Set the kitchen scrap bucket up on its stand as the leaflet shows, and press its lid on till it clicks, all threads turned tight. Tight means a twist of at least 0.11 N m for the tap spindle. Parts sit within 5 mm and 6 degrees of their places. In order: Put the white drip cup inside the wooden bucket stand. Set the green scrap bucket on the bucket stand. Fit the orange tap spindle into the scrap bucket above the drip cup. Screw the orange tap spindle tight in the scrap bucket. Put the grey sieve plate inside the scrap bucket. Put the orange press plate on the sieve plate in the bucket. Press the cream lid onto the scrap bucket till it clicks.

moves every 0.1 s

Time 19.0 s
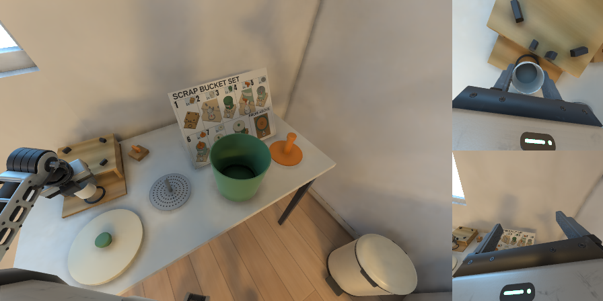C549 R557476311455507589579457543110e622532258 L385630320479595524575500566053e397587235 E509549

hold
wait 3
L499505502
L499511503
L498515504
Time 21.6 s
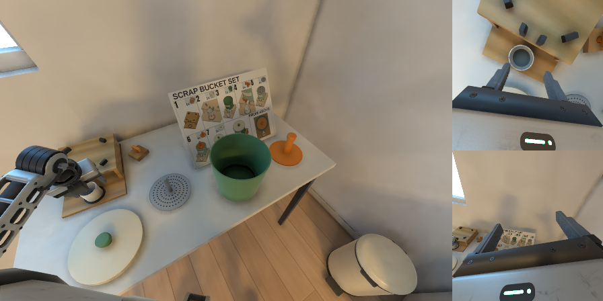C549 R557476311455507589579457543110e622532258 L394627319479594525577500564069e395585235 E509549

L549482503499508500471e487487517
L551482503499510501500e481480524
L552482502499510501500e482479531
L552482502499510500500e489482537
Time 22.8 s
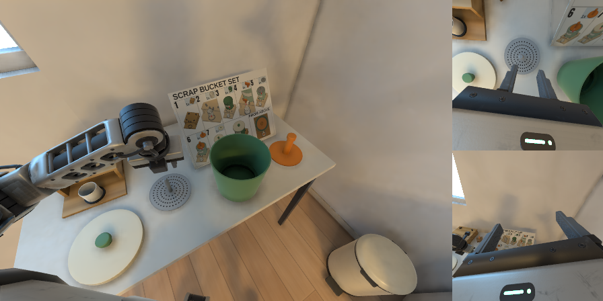C549 R557477311455507589579457543110e622533257 L461601321486594531596505526040e403573284 E509549

L551481502500510501500e538483543
L552483503500510501500e540480539
L553485503499510500500e542478534
L554489503499510500500e542474530
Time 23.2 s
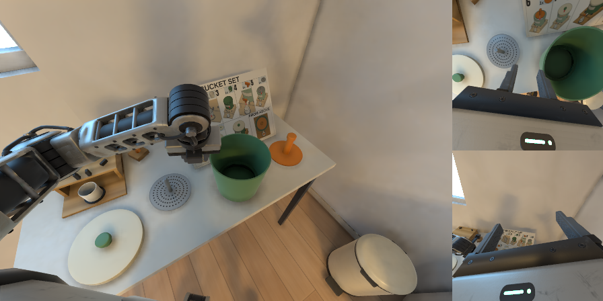C549 R557476311455507589579457543110e622532257 L484594322490594532599507511040e421564302 E509549

L554493504500510501500e542469527
L554496505500510501500e543468522
L555500505500510500500e543467517
L555504506500510500500e545475510
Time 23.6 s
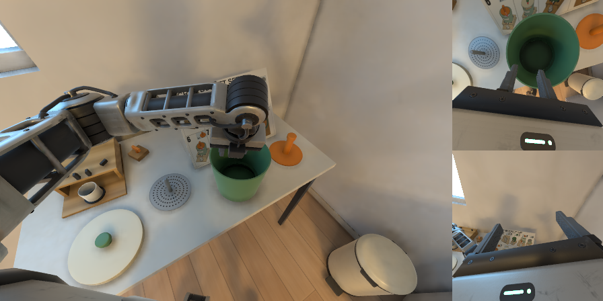C549 R557476311455507589579457543110e622532257 L508592324492594533599510496040e441550312 E509549

L553507507500509500500e545488503
L551510507500509500500
L546512507500509500500
L534512505500507499500
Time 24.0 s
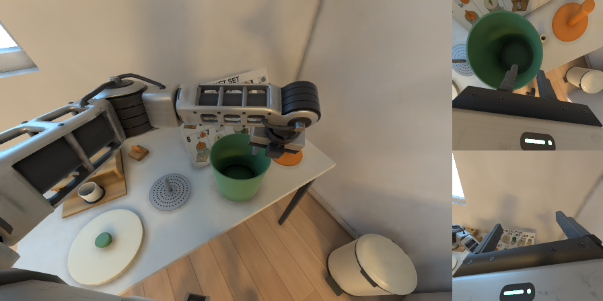C549 R557476311455507589579457543110e622532257 L530596327495594534598511483040e460547311 E509549

L521511504500505499500
L510507502
hold
hold
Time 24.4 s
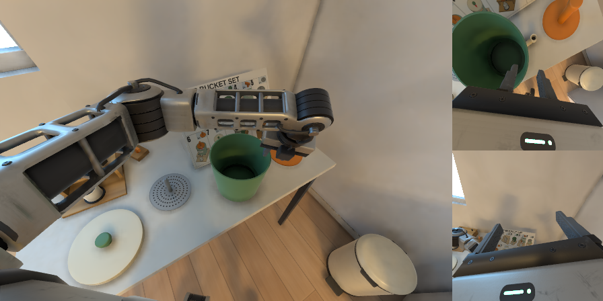C549 R557476311455507589579457543110e622532257 L535599328497594534597511479040e465548310 E509549

hold
hold
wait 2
L500507502
L499514505
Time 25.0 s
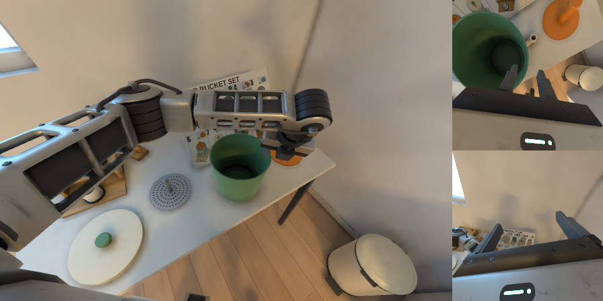C549 R557476311455507589579457543110e622532257 L535600329497594534597511479040e465548310 E509549

L498520506
L497524506
L498525506
L499523505
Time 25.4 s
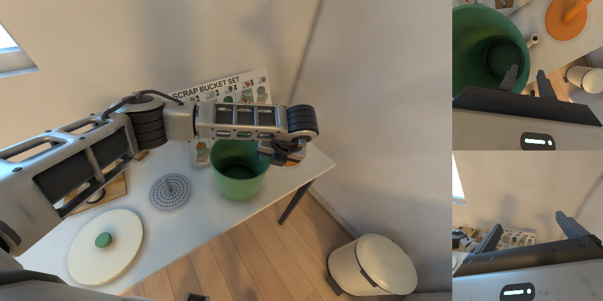C549 R557476311455507589579457543110e622532257 L534609331497594534597511479040e464553309 E509549

L499519503
L499513502
L500507501
hold
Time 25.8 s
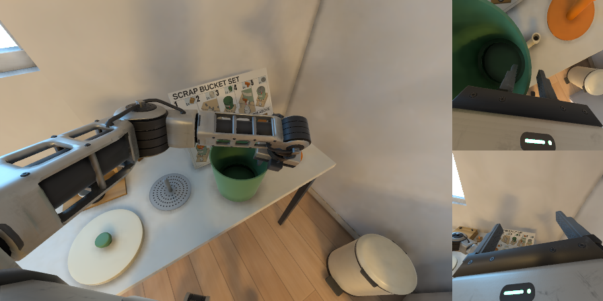C549 R557476311455507589579457543110e622532257 L534616332497594534597511479040e464555308 E509549

hold
hold
L500499500500500500460
hold
L500500500
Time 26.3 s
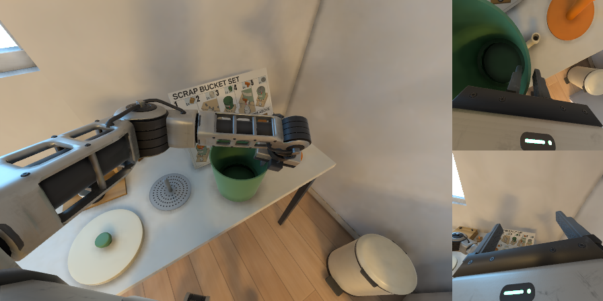C549 R557476311455507589579457543110e622532257 L534616332497594534597511479023e464555308 E509549

hold
hold
hold
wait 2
E508500
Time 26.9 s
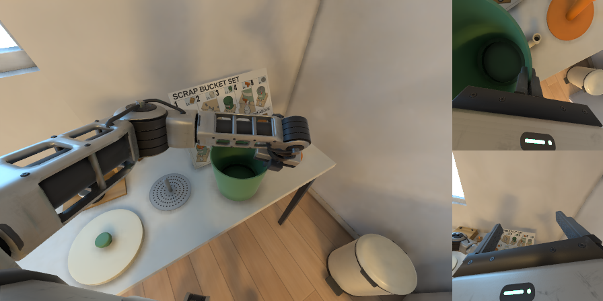C549 R557476311455507589579457543110e622532257 L534615332497594534597510479004e464555308 E509549

E530500
E555500
E567500
E557500
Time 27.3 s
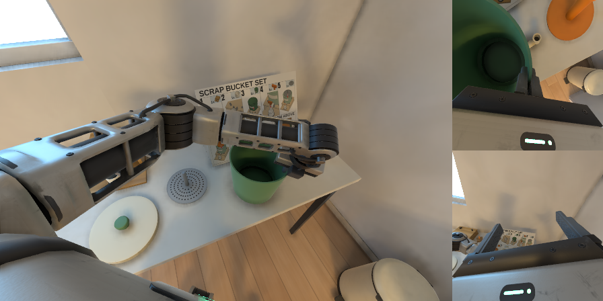C549 R571476299472507596586457528110e625532235 L552615325504594534592510462004e479555313 E519549

hold
hold
hold
hold
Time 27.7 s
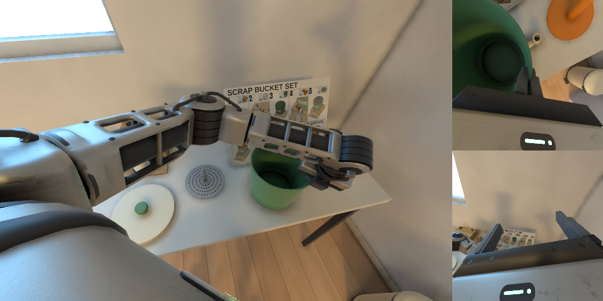C549 R579476290484507598588457518110e625532220 L563615318508594533587510451004e489555315 E526549

hold
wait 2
L499492500
L498483501
L489474504
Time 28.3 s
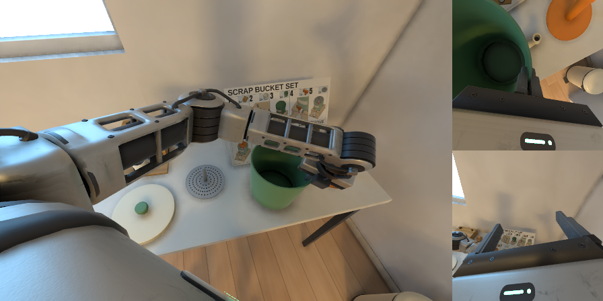C549 R579476290484507598588457518110e625532220 L563613318508594533587510451004e489554316 E526549

L478470505
L467468508
L460469509501501500500
L456470510501506501500
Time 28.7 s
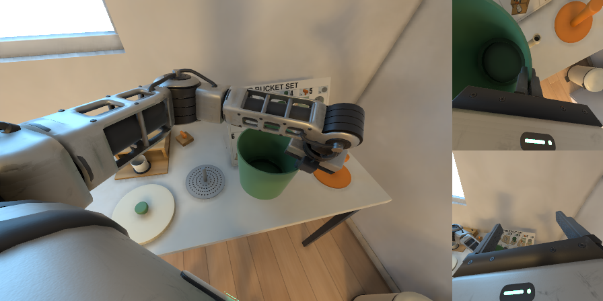C549 R579476290484507598588457518110e625532220 L552601320508594533586510451004e476548324 E526549

L455471510500512501500
L455473509500515501500
L454475509500516501500
L453476509501516501500
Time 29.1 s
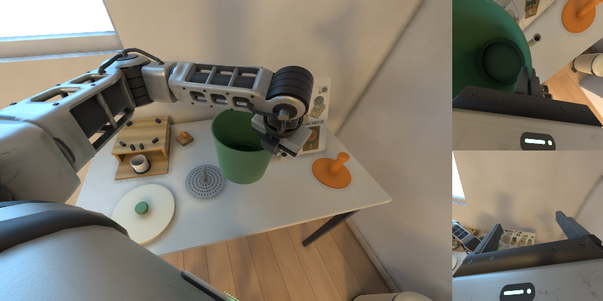C549 R579476290484507598588457518110e625532220 L530588325516594530574509433004e453542329 E526549

L452477509501516501500
L452479508501516501500
L452481508501516501500
L451483509501515501500
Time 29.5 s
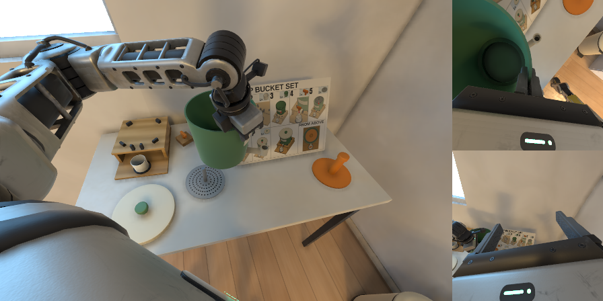C549 R579476290484507598588457518110e625532220 L510579329523594526555509417004e426537325 E526549

L450485510501515501500
L450487510501516501500
L450489510501516501500
L449491511501516501500
